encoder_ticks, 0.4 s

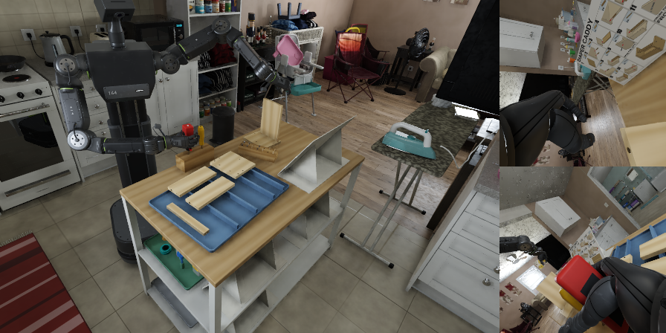R joints 28 8 -70 90 112 -20 7, 323 244 976, -58 82 0, 82 58 1, 62, tips 12 -11 103, 17 61 105, 3 67 105, -10 67 102, -23 60 91. L joints 5 120 -41 90 57 -55 55, 304 759 1114, -45 47 -76, -64 -76 -9, 11, tips 12 -23 104, 13 -56 105, 6 -36 62, -8 -34 56, -18 -33 50. Torso joints 782. Base. Camera 1511 -101 1646, -71 41 -57, 45 89 7
2365,2134,1256,3068,3323,1819,2125,62,12,-11,103,17,61,105,3,67,105,-10,67,102,-23,60,91,2101,3418,1579,3075,2700,1421,2679,11,12,-23,104,13,-56,105,6,-36,62,-8,-34,56,-18,-33,50,782,0,0,2048

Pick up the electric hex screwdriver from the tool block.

2366,2134,1256,3069,3323,1820,2126,54,13,-10,103,17,53,105,4,59,105,-10,59,102,-23,63,91,2101,3418,1579,3075,2700,1421,2679,11,12,-23,104,12,-56,106,6,-36,62,-8,-34,56,-17,-33,50,782,0,0,2048
